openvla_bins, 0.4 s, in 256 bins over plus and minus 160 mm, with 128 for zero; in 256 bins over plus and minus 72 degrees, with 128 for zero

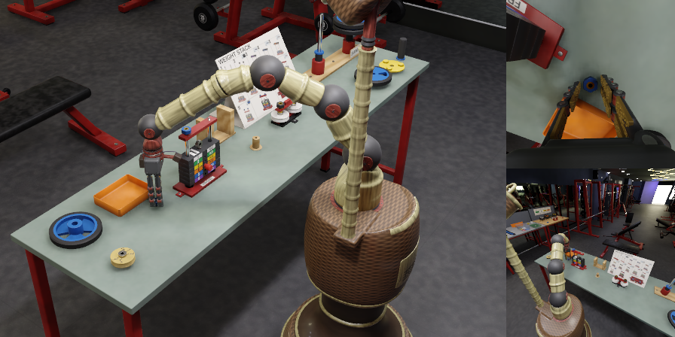R -327 96 2364, 0 82 57, -3 57 -82, 44. Base. Camera 1463, 1 -82 -57

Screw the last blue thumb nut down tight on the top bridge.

129 135 133 128 128 128 79 128 128 128
